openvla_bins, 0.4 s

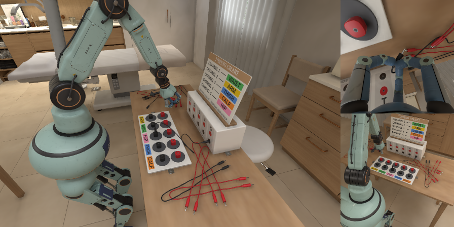R 18 -58 1052, 30 63 71, 43 -76 48, 2, tips 0 -12 133, 4 2 126, -7 9 132. Base. Camera 612, -2 -82 -57

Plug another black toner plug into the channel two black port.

141 132 116 156 175 153 0 128 127 129 131 129 130 126 129 130 128 128 128
